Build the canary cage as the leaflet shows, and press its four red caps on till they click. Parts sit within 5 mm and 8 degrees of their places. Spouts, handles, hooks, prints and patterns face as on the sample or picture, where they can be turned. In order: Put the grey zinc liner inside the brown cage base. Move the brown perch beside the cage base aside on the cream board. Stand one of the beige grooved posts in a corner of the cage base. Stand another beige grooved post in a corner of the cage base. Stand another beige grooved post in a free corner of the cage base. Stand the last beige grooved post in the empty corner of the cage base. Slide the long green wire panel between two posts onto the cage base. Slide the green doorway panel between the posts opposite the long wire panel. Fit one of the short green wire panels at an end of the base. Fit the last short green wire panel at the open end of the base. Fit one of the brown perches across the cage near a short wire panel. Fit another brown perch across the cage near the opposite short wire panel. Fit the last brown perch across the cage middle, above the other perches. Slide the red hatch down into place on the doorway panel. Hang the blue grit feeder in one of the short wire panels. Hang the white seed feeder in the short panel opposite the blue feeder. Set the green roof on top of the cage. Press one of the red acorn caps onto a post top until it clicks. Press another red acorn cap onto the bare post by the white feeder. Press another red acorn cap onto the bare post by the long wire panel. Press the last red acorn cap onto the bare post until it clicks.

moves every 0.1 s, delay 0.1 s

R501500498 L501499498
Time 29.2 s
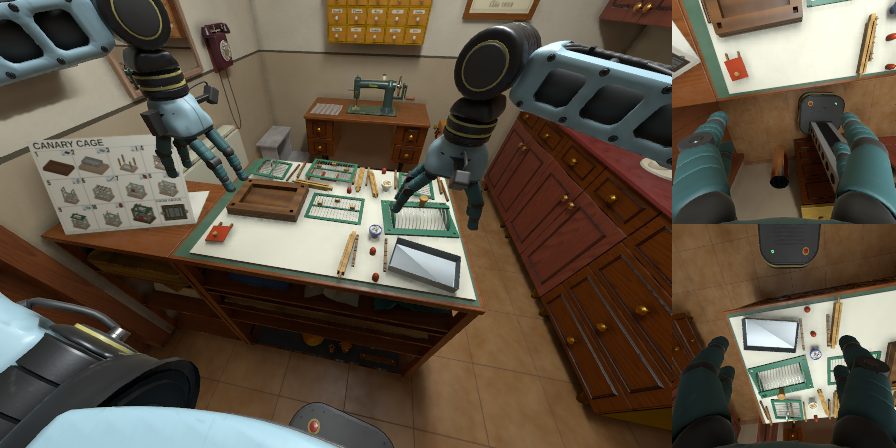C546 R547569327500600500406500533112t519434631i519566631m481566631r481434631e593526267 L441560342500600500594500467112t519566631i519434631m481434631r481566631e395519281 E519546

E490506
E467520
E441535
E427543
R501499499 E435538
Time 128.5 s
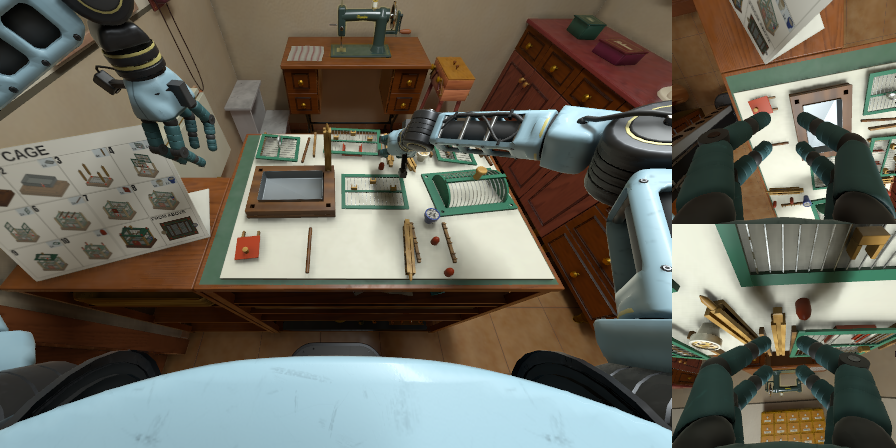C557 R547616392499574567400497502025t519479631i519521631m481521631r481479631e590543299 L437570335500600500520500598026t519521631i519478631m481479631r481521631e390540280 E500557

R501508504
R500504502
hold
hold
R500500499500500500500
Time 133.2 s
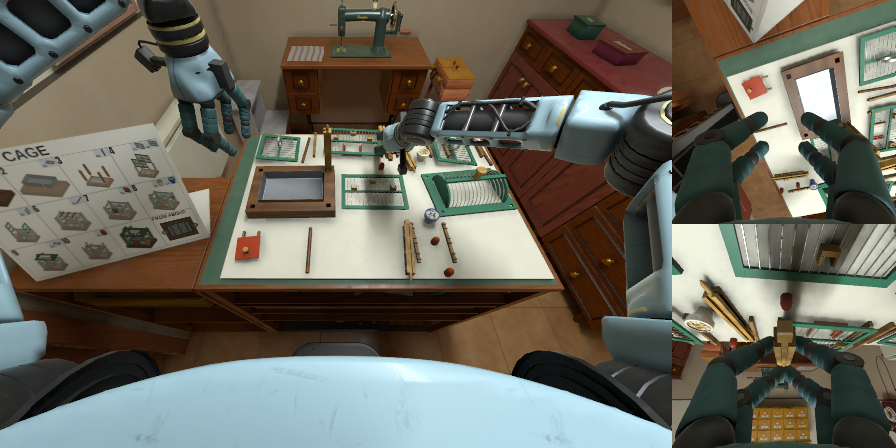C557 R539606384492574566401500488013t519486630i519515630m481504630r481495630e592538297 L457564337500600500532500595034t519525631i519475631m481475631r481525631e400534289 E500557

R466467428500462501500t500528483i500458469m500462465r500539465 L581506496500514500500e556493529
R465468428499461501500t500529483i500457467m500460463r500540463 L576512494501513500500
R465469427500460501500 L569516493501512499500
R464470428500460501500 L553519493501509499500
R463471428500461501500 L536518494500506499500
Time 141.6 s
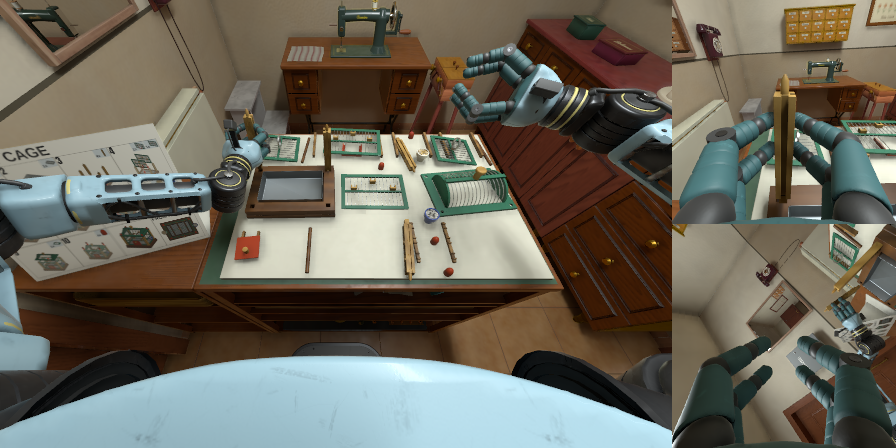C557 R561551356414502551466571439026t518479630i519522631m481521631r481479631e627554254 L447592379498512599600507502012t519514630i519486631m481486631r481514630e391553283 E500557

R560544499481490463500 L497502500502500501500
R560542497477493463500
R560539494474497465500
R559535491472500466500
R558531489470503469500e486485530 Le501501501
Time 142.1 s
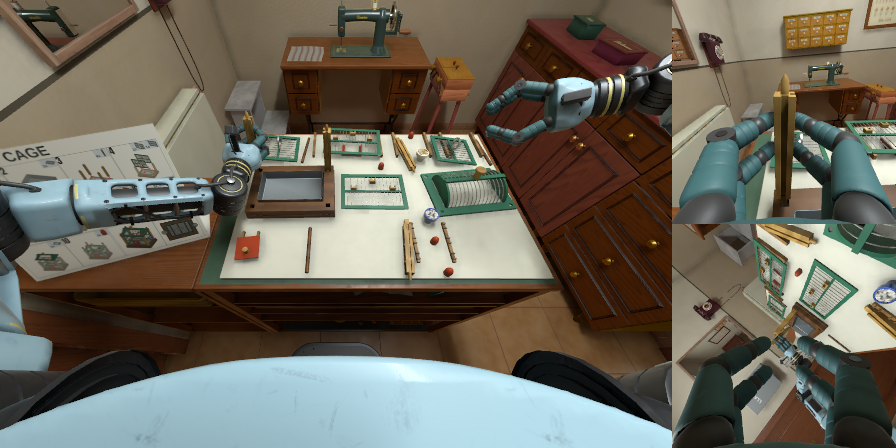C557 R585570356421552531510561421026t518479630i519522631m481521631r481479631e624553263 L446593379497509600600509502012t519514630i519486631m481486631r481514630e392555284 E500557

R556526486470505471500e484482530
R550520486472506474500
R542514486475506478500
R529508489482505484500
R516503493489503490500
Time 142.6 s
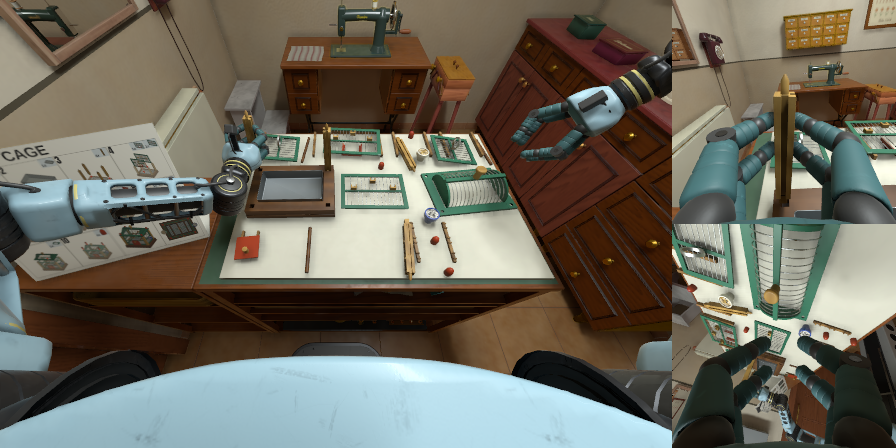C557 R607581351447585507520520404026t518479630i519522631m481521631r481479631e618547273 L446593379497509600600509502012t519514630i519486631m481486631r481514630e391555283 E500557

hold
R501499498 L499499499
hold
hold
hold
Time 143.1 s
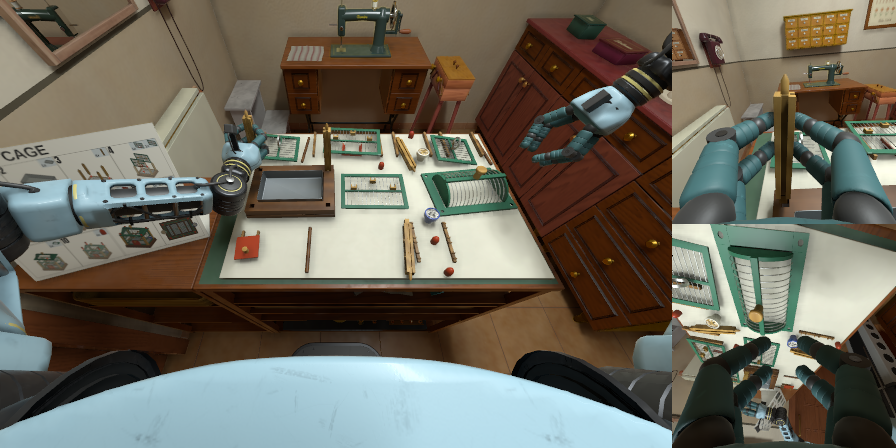C557 R612582349455589500519509402026t518479630i519522631m481521631r481479631e616545276 L446593379497509600600509502012t519514630i519486631m481486631r481514630e391555283 E500557

L500501499
L500503499499500500500t500473484
L500505499
L499505499
L499505499
L499505498
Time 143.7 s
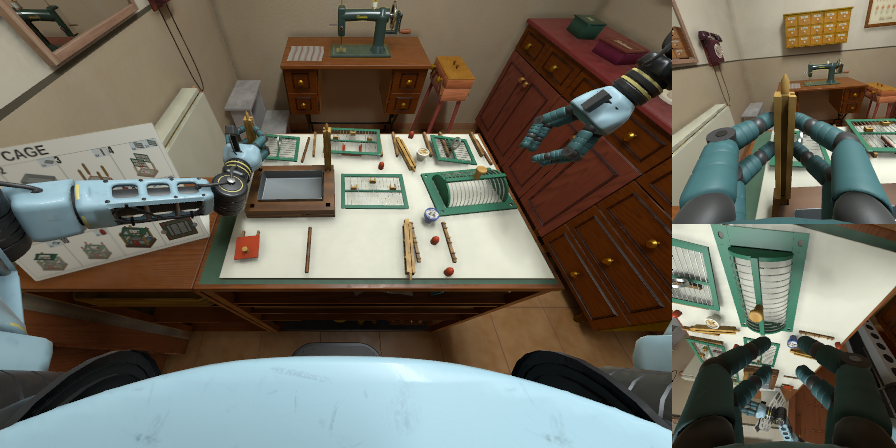C557 R612582350455589500519509402026t518479630i519522631m481521631r481479631e616545276 L446594379497510599600509502012t519514630i519486631m481486631r481514630e392555284 E500557

L499505498
L500505499
L500504499
L499499499
hold
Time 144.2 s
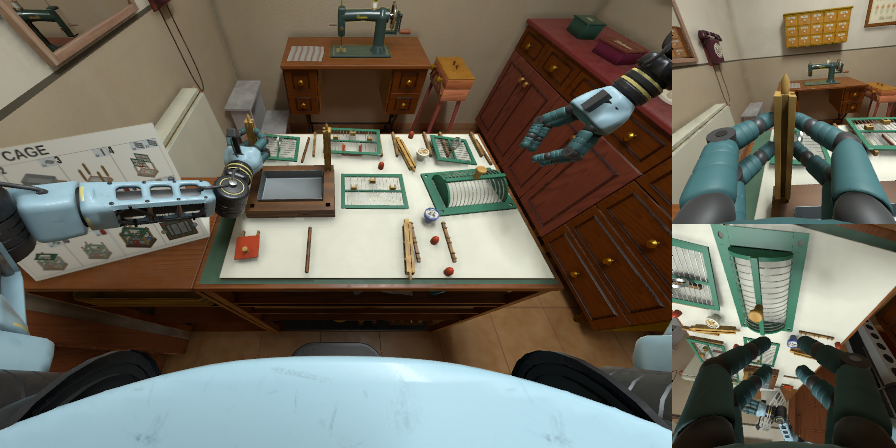C557 R612582350455589500519509402026t518479630i519522631m481521631r481479631e616545277 L446596380497509600600509502012t519514630i519486631m481486631r481514630e392556284 E500557

hold
hold
hold
hold
L501499500
L501500501
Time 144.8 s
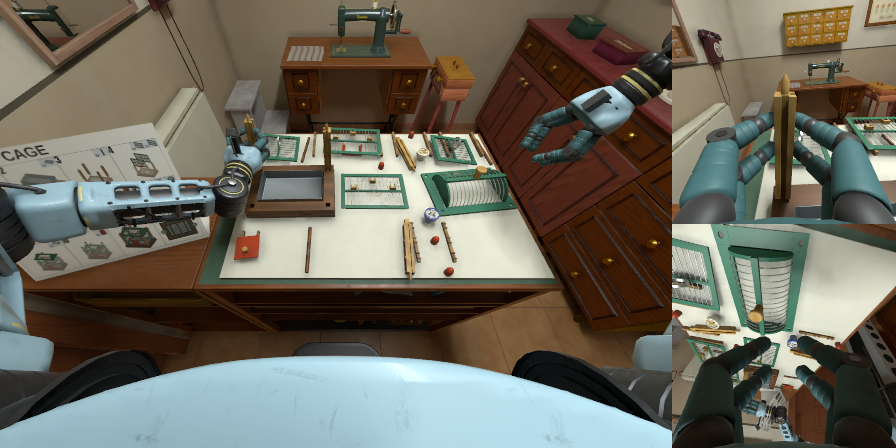C557 R612582350455589500519509402026t518479630i519522631m481521631r481479631e616545276 L446595379497510599600509502012t518514630i519486631m481486631r481514630e392556284 E500557

L501500501501500499500
L500500500502500498500
L497501496504500496500
L494502493506500494500
L493503491507500493500
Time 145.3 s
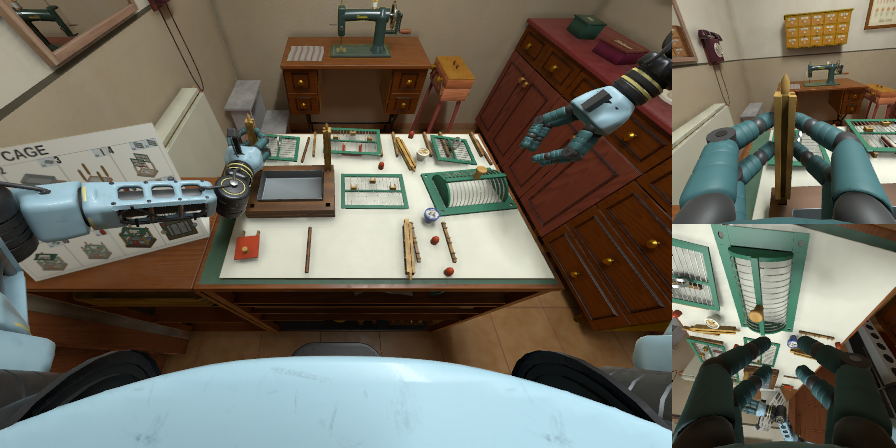C557 R612582350455589500519509402026t518479630i519522631m481521631r481479631e616545276 L446596380498508600600507502012t518514630i519486631m481486631r481514630e392556284 E500557

L493504492507500493500
L495506494
L497508496
L498506498
hold
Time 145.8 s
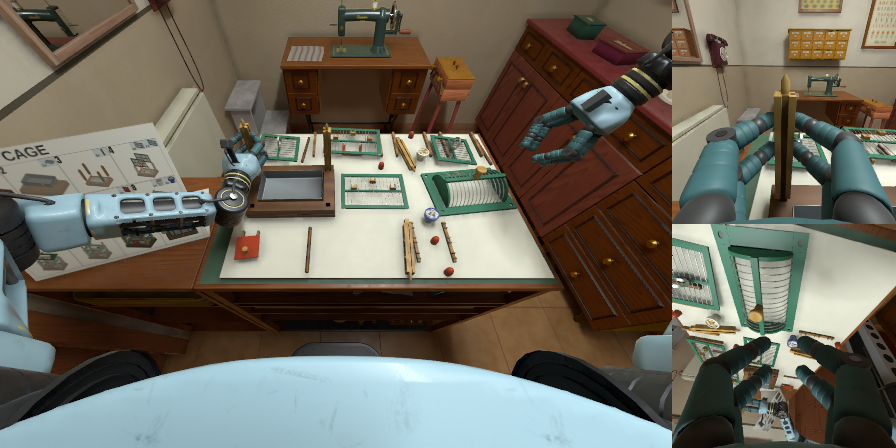C557 R612582350455589500519509402026t518479630i519522631m481521631r481479631e616545277 L444597377498501600600499502012t518514630i519486631m481486631r481514630e391559283 E500557

L499503499i500544463m500545463r500458469
hold
hold
hold
L499503499
L499506499
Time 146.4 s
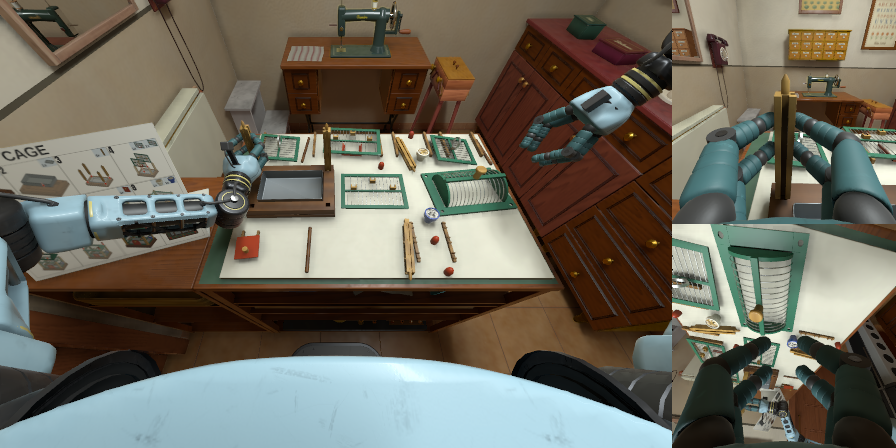C557 R612582350455589500519509402026t518479630i519522631m481521631r481479631e616545277 L444598377498500600600499502012t519514630i519486631m481486631r481514630e391560283 E500557

L499508499
L499508499
hold
L500504499
hold
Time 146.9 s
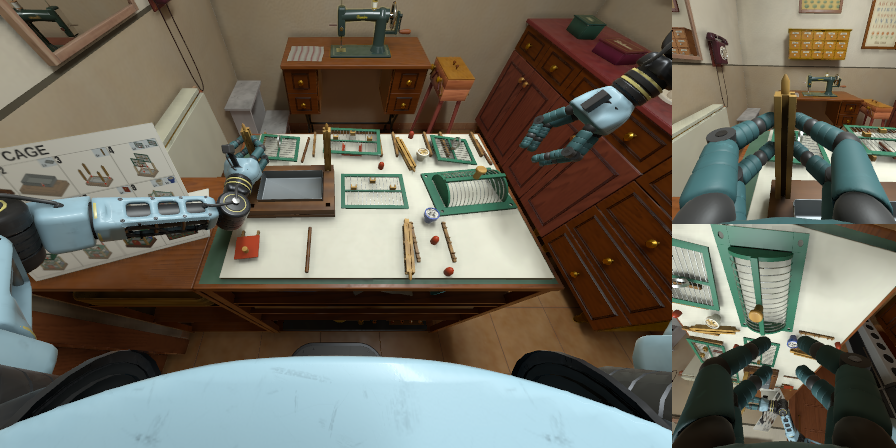C557 R612582350455589500519509402026t518479630i519522631m481521631r481479631e616545277 L444600377498500600600499502012t519514630i519486631m481486631r481514630e392561283 E500557

hold
L500504499
L499506499
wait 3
L500504499
L500503499t500479489i500536475m500537475r500466479
L500502498t500492497i500514494m500514494r500487495
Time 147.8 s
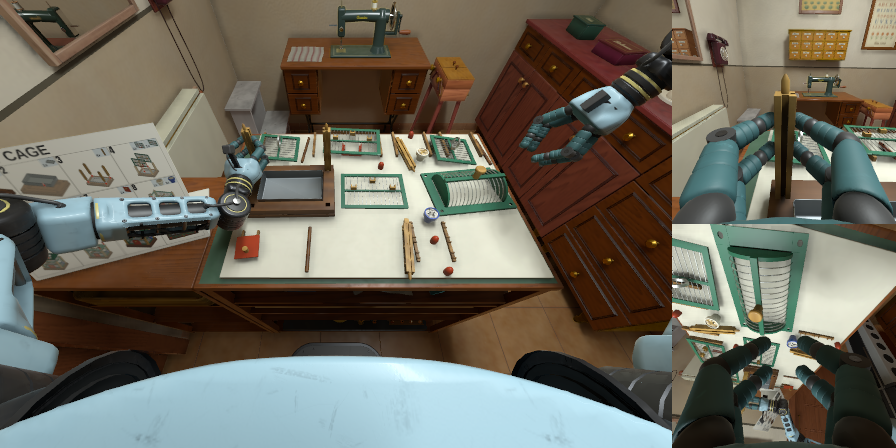C557 R612582350455589500519509402026t518479630i519522631m481521631r481479631e616545277 L444600378498500600600499502012t519514630i519486631m481486631r481514630e392561284 E500557

L499502496t500501500i500499500m500499500r500501500
L499502491t500503500i500497500m500497500r500503500
L500502484t500505500i500495500m500495500r500505500
L500501473t500509501i500491500m500491500r500509500
L500499465t500509501i500491500r500509500
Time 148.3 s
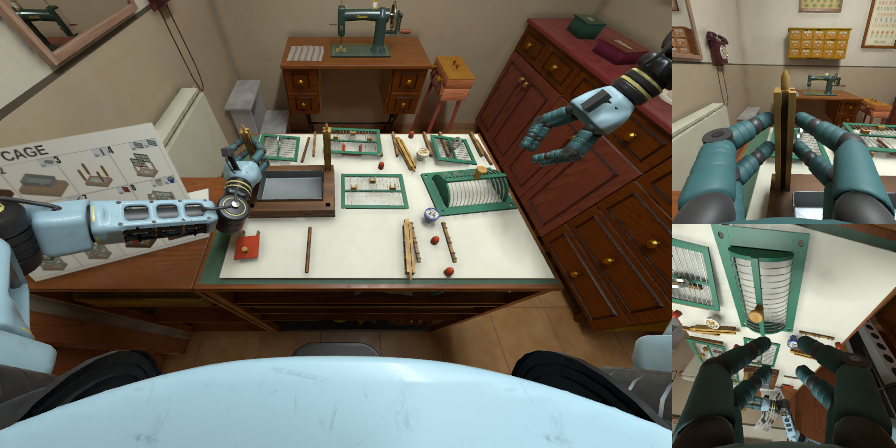C557 R612582350455589500519509402026t518479630i519522631m481521631r481479631e616545276 L444600374498501600600499502021t519519630i519482631m481481631r481518631e391561282 E500557

L500499470t500505501i500494500m500495500r500506500
Lt500501500i500498500r500502500
hold
hold
hold
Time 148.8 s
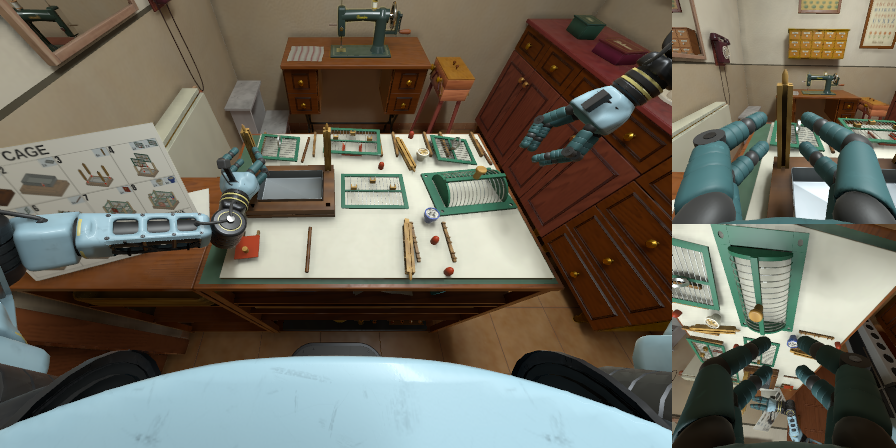C557 R612582350455589500519509402026t518479630i519522631m481521631r481479631e616545277 L444600366498501600600499502034t519525631i519475631m481475631r481525631e388561278 E500557

hold
R484498493500493497500t500496500i500503500m500504500r500496500 L498491496495500495500
R468498487499485494500 L497482493489499490500
R450506479498476490500 L496476489483498484500
R438515472498470489500 L496474486479497481500
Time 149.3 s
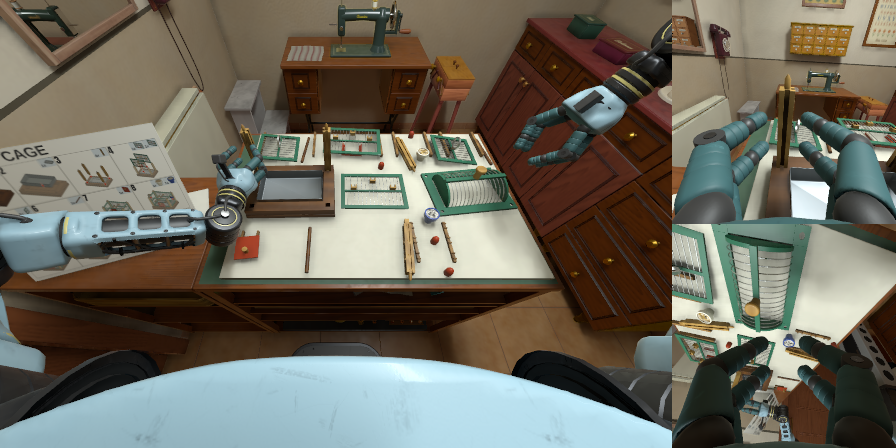C557 R607582348458591495528508404032t518476631i519524631m481524631r481476631e617545275 L443598365497508600600493503034t519525631i519475631m481475631r481525631e386559276 E500557

R433524466498467489500 L497475484477496479500
R432530462498465491500 L497477483476495479500
R433533459498465493500 L498479483476494480500
R435534456498465495500 L497480483477493480500
R437535452498466497500 L497481482476491481500
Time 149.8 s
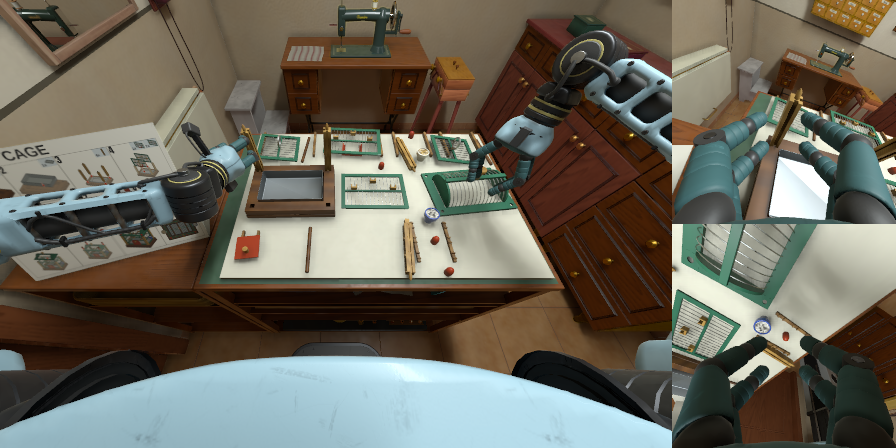C557 R582593334478595479567499426033t518475631i519524631m481525631r481475631e619548274 L442589360497539592594469516034t519525631i519475631m481475631r481525631e381552269 E500557

R439535450498466499500e496508507 L497481482476489481500
R442535447498467501500e494508509 L497481481475488481500
R445535445498468502500 L496481480474486481500
R449535445498470503500 L496481479472483481500e504481505
R454534447498472504500 L496480478470481482500
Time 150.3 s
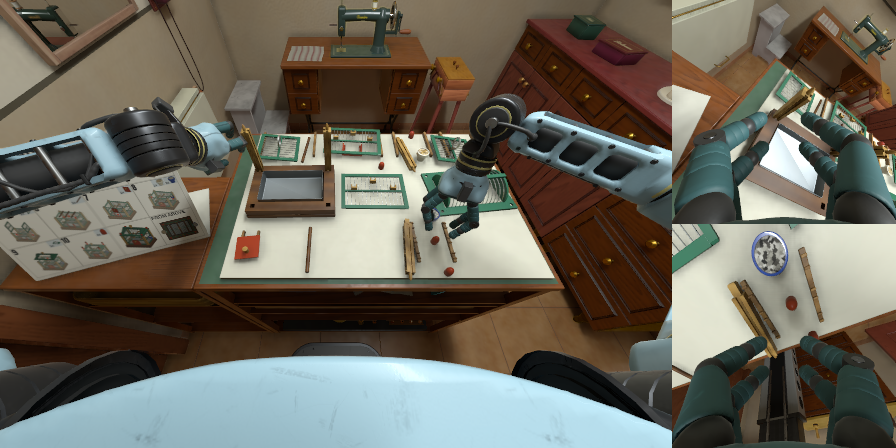C557 R559607315492595470593496463033t518475631i519524631m481525631r481475631e617551276 L440583352498567574579456542034t519525631i519475631m481475631r481525631e380546266 E500557

R465529456498478504500 L496480477468479483500
R476524467498485504500 L496480477467477484500
R486517478499491503500 L496480477467475486500
R492512485499495502500 L496480478467474488500
R496507491 L497482480469475491500
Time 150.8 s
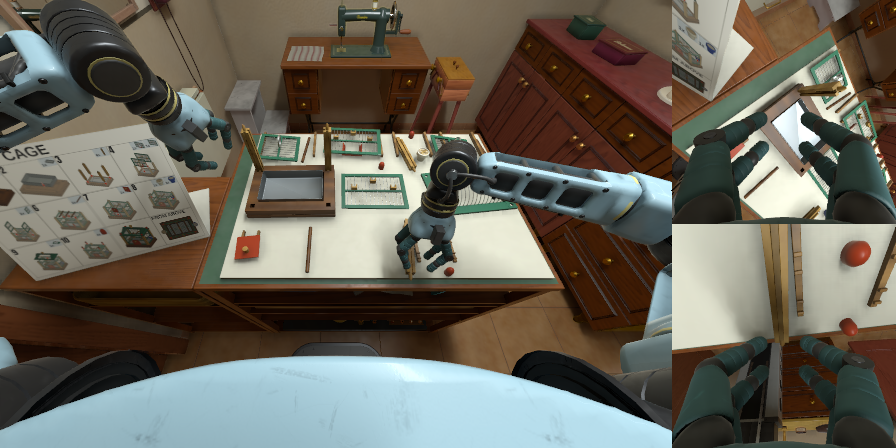C557 R547617301496594467599499487033t518475631i519524631m481525631r481475631e615556279 L439575343499592539551467579034t519525631i519475631m481475631r481525631e383539270 E500557

R498504495 L497485482471477494500
L497488485475479497500
L497491487479483498500
L498493491486488499500
hold
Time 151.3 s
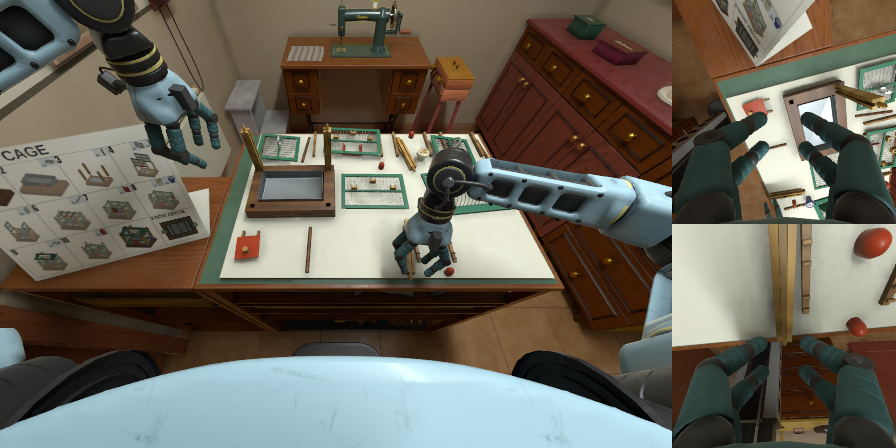C557 R546618299496594466599500488033t518475631i519524631m481525631r481475631e614557279 L437570336500600504524496597034t519525631i519475631m481475631r481525631e388535277 E500557

R500499499500499500500
hold
hold
R500500499 L500500499
hold
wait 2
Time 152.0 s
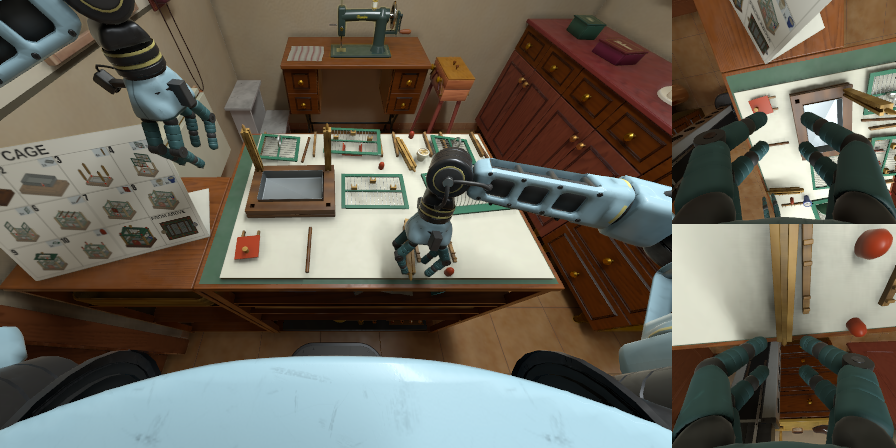C557 R546618299496594466599500489033t518475631i519524631m481525631r481475631e614557280 L437570336500600500520500598034t519525631i519475631m481475631r481525631e390534278 E500557

R501500499 L501500499
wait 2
R500508495
R499516492500501500500
R499521490
R499521491t500504500i500496500m500495500r500505500
R499517492
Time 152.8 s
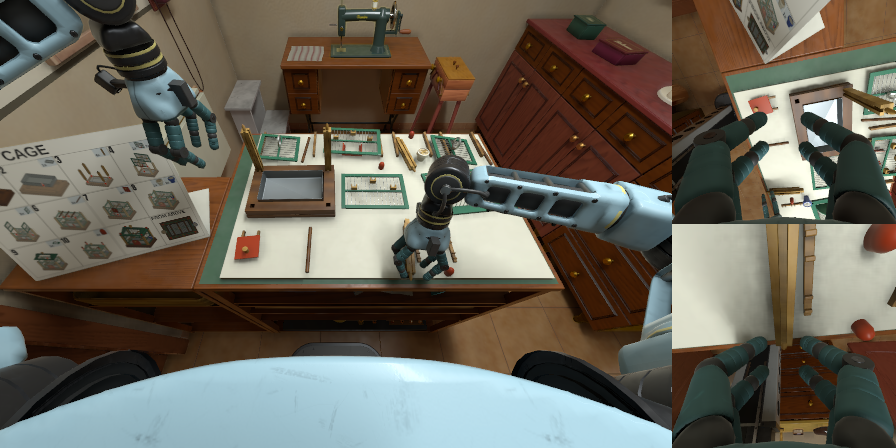C557 R546622297496594466599500489033t518475631i519524631m481525631r481475631e614558279 L437570336500600500520500598034t519525631i519475631m481475631r481525631e390534279 E500557

R499511495i500496500r500505500
Rt500504500i500496500m500495500r500505500
R500502498i500496500m500495500r500505500
Rt500504500i500496500r500505500
Rt500504500i500496500m500495500r500505500
